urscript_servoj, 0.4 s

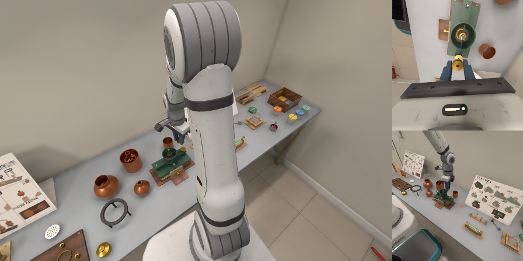R joints 10 18 126 -1 36 -119, 462 -74 200, 1 -1 -100, 94 33 0, 26. Torso joints 518. Base. Camera -7 110 790, 59 -35 -73, -50 -86 0
servoj([0.1783, 0.3069, 2.1981, -0.0098, 0.6302, -2.0823])
rq_move(195)
set_torso([0.518])
set_base([0.000, 0.000, 0.0000])

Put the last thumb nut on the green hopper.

servoj([-0.0631, 0.2787, 2.2334, -0.0020, 0.6203, -2.3881])
rq_move(219)
set_base([0.000, 0.000, 0.0001])
